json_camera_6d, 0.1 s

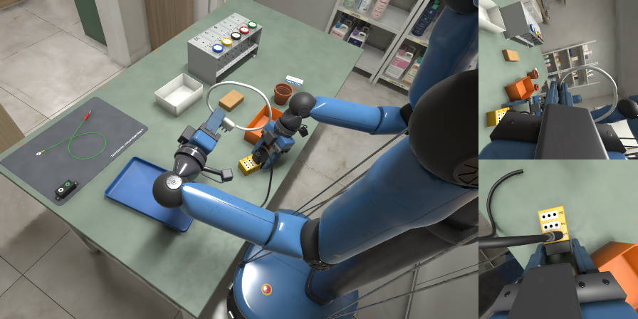R 73 -4 945, -47 67 58, -52 -74 43, 54. L -55 -104 710, 36 -74 57, 50 -36 -79, 8. Base. Camera 1584, 13 -57 -81
{"right": {"position": [0.073, -0.004, 0.945], "rotation": [-0.715, 0.100, -0.692, -0.519, -0.739, 0.430], "gripper": 0.054}, "left": {"position": [-0.055, -0.104, 0.710], "rotation": [-0.786, -0.570, -0.239, 0.501, -0.360, -0.787], "gripper": 0.008}, "base": [0.000, 0.000, 0.000]}

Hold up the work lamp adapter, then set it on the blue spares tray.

{"right": {"position": [0.073, -0.005, 0.945], "rotation": [-0.715, 0.101, -0.692, -0.519, -0.740, 0.428], "gripper": 0.014}, "left": {"position": [-0.055, -0.104, 0.710], "rotation": [-0.786, -0.570, -0.239, 0.500, -0.360, -0.787], "gripper": 0.000}, "base": [0.000, 0.000, 0.000]}
